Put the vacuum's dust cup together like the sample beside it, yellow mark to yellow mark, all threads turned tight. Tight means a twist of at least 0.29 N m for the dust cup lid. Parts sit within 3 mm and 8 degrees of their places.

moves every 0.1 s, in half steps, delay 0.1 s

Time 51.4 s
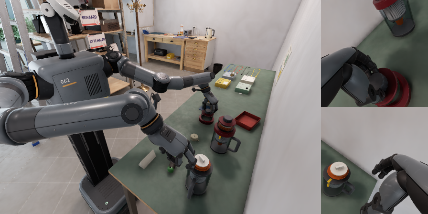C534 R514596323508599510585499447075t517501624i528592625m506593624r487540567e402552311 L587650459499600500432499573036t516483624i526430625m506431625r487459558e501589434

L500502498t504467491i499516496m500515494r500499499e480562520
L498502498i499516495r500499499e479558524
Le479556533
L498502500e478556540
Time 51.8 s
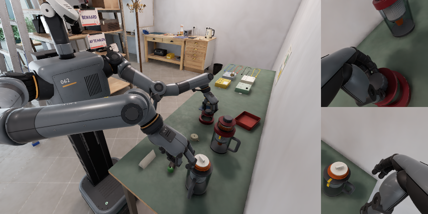C534 R514596323508599510585499447075t517501624i528592625m506593624r487540567e402552311 L587649459499600501432499573035t516482624i526430625m506431624r486457557e496602439

Le478554551
L500502500498500502500e478546557
L500502500e482538562
Le479532565
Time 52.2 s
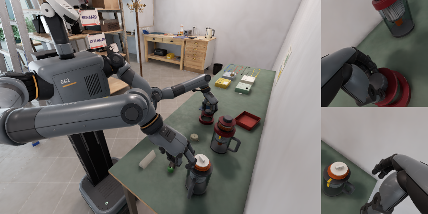C534 R514596323508599510585499447075t517501624i528592625m506593624r487540567e402552311 L587649459498600500432499573035t516483624i526431624m506432624r486457557e492612451

L500504502e480526569
Le481520574
L500504502500500500500e484512578
L499506504e486502581
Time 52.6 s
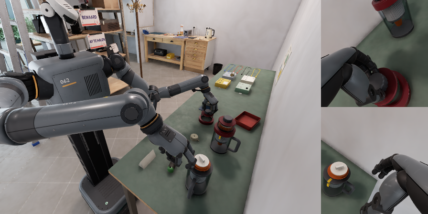C534 R514596322508599511585498447075t517501624i528592625m506593624r487540567e402552311 L587649458498600500432499573035t516483624i526431624m506432624r486457557e488616467

Le488492581
R502502500502500498500t500502500i500498500m500496500 L501502504498498500500e491486574
R504508499507500495500t500508500i499492500m500491500 L504480501498494500500e497488544
R507514493512502492500t500511500i499489500m500488500 L507452495500488500500
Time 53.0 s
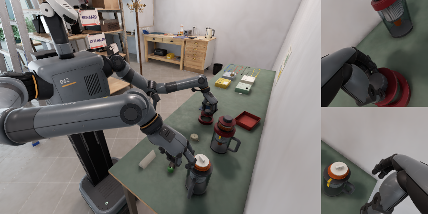C534 R514596323509599512585498447073t517501624i528591625m506591624r487540567e401553310 L586649458498600500431498573035t516483624i526431624m506432624r486457557e486614481

R507524487516504491500t500510500i499489500m500488500 L515422485500476498500
R505532485516504491500t500510500i500496500m500495500 L520406473500468498500
R507538483514504491500t500502500i500495500m500495500 L522400462500468498500
R509544484514504491500t500502500 L523402458500470500500
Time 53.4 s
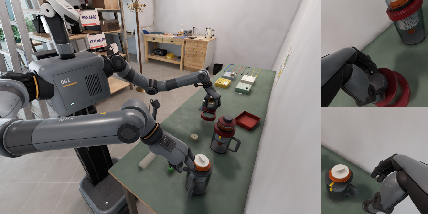C534 R516602321516596522583499445049t517514624i527580625m506580624r487540567e399560309 L590632454499600500419499559035t516483624i526431624m506432624r486457557e490611478

R511550484514502491500t500498500i500499500m500499500 L524406452500472500500
R512550482514502491500t500504500i500498500m500498500r500500499 L521408445500474498500
R508548481514504493500t500502500i500499500m500499500r500499500 L518410440500476498500
R506546481512504492500t500504500i500497500m500498500r500500499 L515412436500478498500
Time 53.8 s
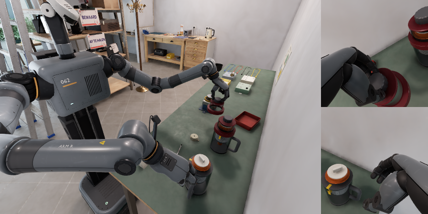C534 R519612317523592532582500443046t517515624i526578625m506577624r487540566e398568309 L595612443499600500409499540035t516483624i526431624m506432624r486457557e498603470

R506548481512502490500t500501500i500500499m500501500r500500501 L512416431500480500500
R507548483515502489500 L510422429500480500500
R507548485515504489500i500501500m500501500 L507424424500480498500
R507544485514504491500 L504428419500482498500
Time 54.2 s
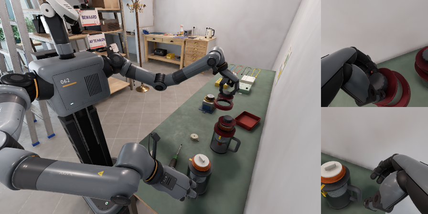C534 R520623313530586541581500441044t517517624i526577624m506577624r487540567e397578310 L597594427499600500403499525035t516483624i526431624m506432624r486457557e505592458

R506540491514504491500 L498432416500482498500
R505536495515504489500 L493436413500480500500
R506534501515502489500 L486444409500482500500
R507530504512502490500 L480450408500482498500
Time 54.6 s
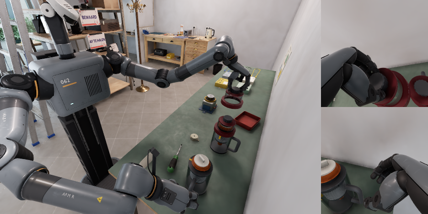C534 R522631312537579549580500439044t517517624i526577625m506577624r487540567e397588313 L597580408499600500401499511035t516483624i526431624m506432624r486457557e507579443

R509524508510502492500 L474458405500482498500
R508518510507502493500 L470466404500482498500
R505510507 L462474405500482500500
L454482405498482500500
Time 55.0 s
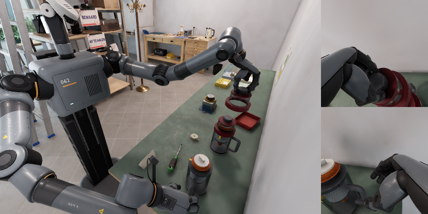C534 R524636314542573554579500439044t517517624i526577625m506577624r487540567e398593316 L591571387500600500400500497035t516483624i526431624m506432624r486457557e504570428

L447492406498482498500
L442500411500484500500
L437510416500484500500
L431518419500484500500
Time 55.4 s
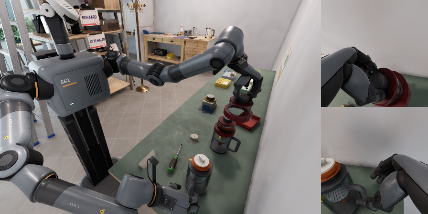C534 R524637314542573554579500438044t517517624i526577625m506577624r487540567e398593316 L579570366500600500401500483035t516483624i526431624m506432624r486457557e497566416

L427526426500484500500
L425532434500484500500
L422542440500484500500t505467491m500514495
L421548447500484500500
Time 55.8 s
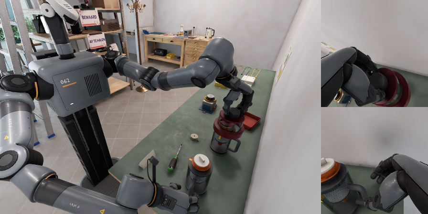C534 R524636314542573554579500438044t517517624i526577625m506577624r487540567e398593316 L563577351500600500404500471035t516483624i526431624m506432624r486457557e489570407

L419556457500482502500
L423558466500482502500
L441558478500484500500
L462548488502486500500
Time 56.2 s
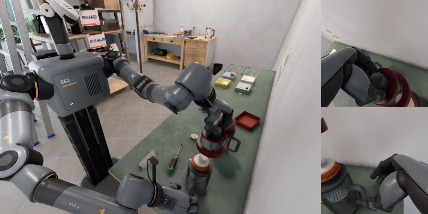C534 R524636314542573554579500438044t517517624i526577625m506577624r487540567e398593316 L546589341500600500409500458035t517483624i526430624m506432624r486457557e482579403

L482528496
L496508499500498500500
hold
L500498502500500502500
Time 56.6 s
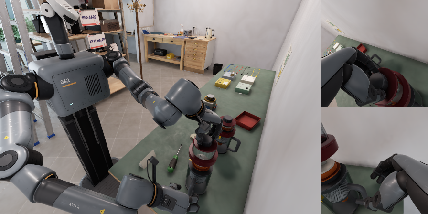C534 R524636314542573554579500438044t517517624i526577625m506577624r487540567e398593316 L543595340501600501411501454035t517483624i526430624m506432624r486457557e481581402

hold
R503502505t500504500i500496500m500497500 L500500502
R517516518500502500500t500506500i500495500m500495500 L503512505498500502500
R531528531500504500500i500495500 L507524507496500501500
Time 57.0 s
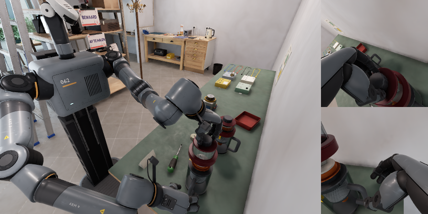C534 R525637314542573554579500438041t517518624i526575625m506576624r487540567e399593317 L542595341500600500411500454035t517483624i526430624m506432624r486457557e481582403

R528530532t500505500i500495500m500495500 L507530507496500501500
R520524522t500505500i500495500m500495500 L503528505498500502500e506516511
R508516510t500505500i500495500m500495500 L500516500
Rt500505500i500495500m500495500
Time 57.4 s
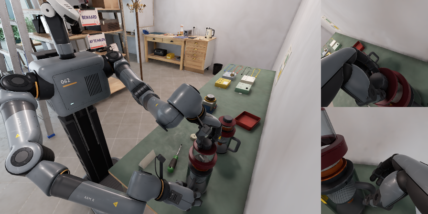C534 R530643320543573553578500437028t517524624i526569625m506570624r487540567e404595321 L544601342498600498412498454035t517483624i526430624m506432624r486457557e482585405

R498500500500500498500t500505499i500495500m500495500
Rt500506499i499495500m500495500 L498498500
Rt500505500i499495500m500495500
R502498502i499494500m500495500 L500500502t503467490
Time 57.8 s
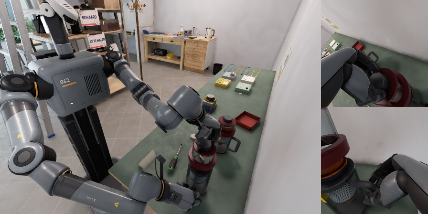C534 R530644320543573553578500437016t517531623i525563625m506564624r487540567e404596321 L543601341498600498411498454035t517483624i526430624m506432624r486457557e482585405

Rt500498500i499494500m500495500
Rt500501500i500499500m500499500
Rt502515495i500494497m500495497r500500498
Rt503528490i499490495m500491495r500500497
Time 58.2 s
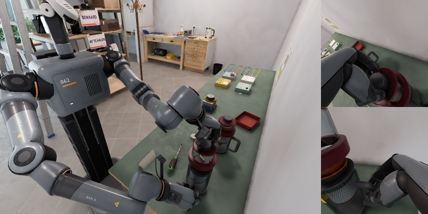C534 R530643320543573553578500437014t517530624i525559625m506560625r487540567e404596321 L543601342498600498411498454035t517482624i526430624m506432625r486457557e482586405

Rt504534485i499485494m500487493
Rt504531486i499485494m500486493r500500497
Rr500500497
Rt505530487r500500497
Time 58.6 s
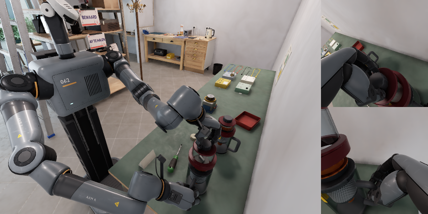C534 R530644320543573553578500437009t516534623i525559624m506561624r487540563e404596321 L543601342498600498411498454035t517482624i526430624m506432625r486457557e482586405

Rr500500497
L500498502
Rr500500497
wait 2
Ri499484494r500501498 L501514504498500502500
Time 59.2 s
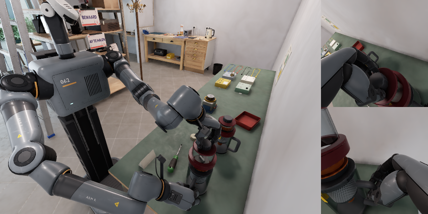C534 R530644320543573553578500437009t516534623i525559624m506561624r487540558e404596321 L543601342498600498411498454035t517482624i526430624m506432625r486457557e482586405

L504530509493500503500
L506536511491500502500
Rt506530487r500502499 L506534511491500502500
L503526507493500503500
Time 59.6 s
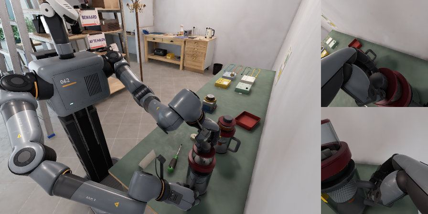C534 R530644320543573553578500437009t516534623i525559625m506561624r487541557e404596321 L544608343497600493412494454035t517482624i526430624m506432625r486457557e482592408

L499516504
L498508500498500502500
L497504495
L495502493500500500500
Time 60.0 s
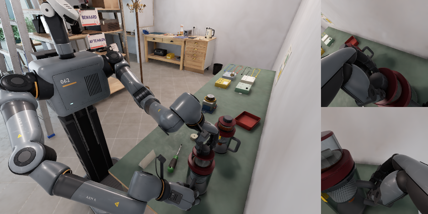C534 R530643320543573553578500437009t516534623i525559625m506561624r486543556e404596321 L544611344495599490412491454035t517482624i526430624m506432625r486457557e481594409

L496502491502500498500t502468491
L496502491505500497500
L493504493507500497500
L495506495509500498500
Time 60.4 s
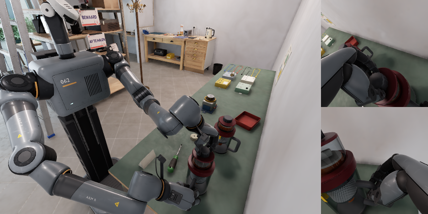C534 R530644320543573553578500437009t516534623i525559625m506561624r486543556e404596321 L544612342497600493412494453035t517482624i526430624m506431625r486457557e481592407

L496508497507500497500
L498510498505500497500
L500510500
L500506502
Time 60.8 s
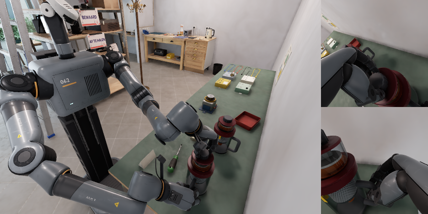C534 R530643320543573553578500437009t516534623i525559625m506561624r486543556e404596321 L543614341500600498412499453035t516482624i526430624m506431625r486457557e480591406

hold
L500506502
hold
L500506502502506502500t503470492m500514495
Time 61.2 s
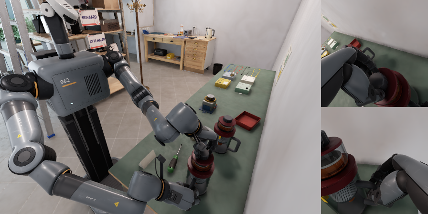C534 R530643320543573553578499437009t516534623i525559625m506561624r486543556e404596321 L543614341500600498412499453035t516482623i526430624m506431625r486457557e480591406

L500506500502542502500t503473493i499514496m500512495
L500506500500578502500t502475494i499513497m500511496
L500506502500594500500t502477494e537556581
L498506502500598500500t501477495i499513497
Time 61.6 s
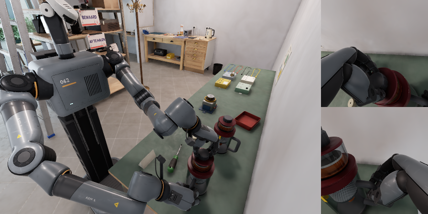C534 R530643320543573553578500437009t516534623i525559625m506561624r486543556e404596321 L544614341499600499400499499035t517482623i526429624m506431624r486457557e484600417

L496506501502598502500t501476494i499514497e533528572
L496506499502598502500t502472493i499516496m500513495
L496508499500600502500t502470492m500514495
L498508500500600502500t503469492i499517496
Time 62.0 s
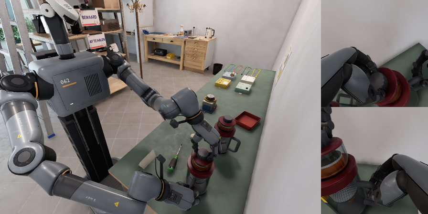C534 R530643320543573553578500437009t516534623i525559625m506561624r486543556e404596321 L543614340499600500426499567035t517482623i526430624m506431624r486457557e491604430

L498508502500598502500
L498508502502598502500
L496508501502598502500
L497508504502598502500t503471492i499515496
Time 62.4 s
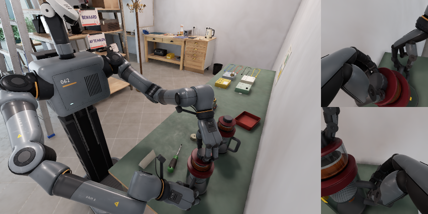C534 R530643320543573553578499437009t516534623i525559625m506561624r486543556e404596321 L543614340500600501490499599035t516482623i526430625m506431624r486457557e496597432

L497508504502596502500t503472493m500513496
L499506504500590502500
L499506504500558502500
L497506504500522500500t503473494m500512496
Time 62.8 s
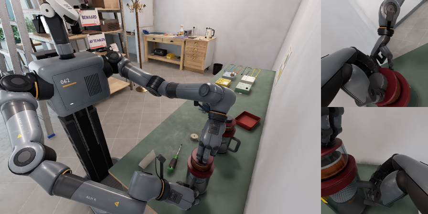C534 R530643320543573553578500437009t516534623i525559625m506561624r486543556e404596321 L543614340499600500548500588035t516482623i526430624m506431624r486457557e498581422

hold
hold
Lt503473494i499513497
hold
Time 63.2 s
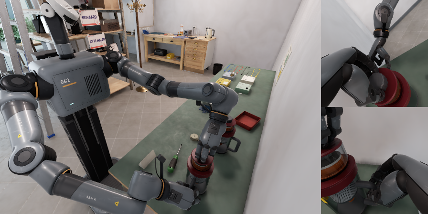C534 R530643320543573553578499437009t516534623i525559625m506561624r486543556e404596321 L542614340500600500550500587036t516483624i526430624m506431624r486457557e498581422

Rt507530487 Lt502484497i499508498m500507498
L500504502t500497500i500502500m500501500
L502504502502498500500t500501500i500499500m500499500
L500502502t500501500i500499500m500499500
L500500502502484500500t500502500i500498500m500498500
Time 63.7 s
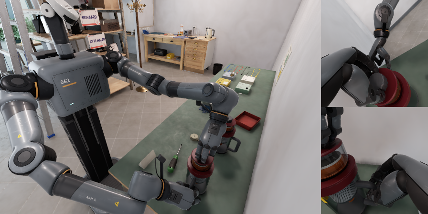C534 R530643320543573553578499437009t516534623i525559625m506561624r486543556e404596321 L542614340500600501549500587039t516484624i526429625m506430625r486457557e498581422

L500500502500450500500t500502500i500498500m500498500
L500502502500424500500t501506500i501492500m500491500r500501503
L499500504500410500500t501506500i501490500m500486499r500502506
L498500502500404500500t501504500r500503507
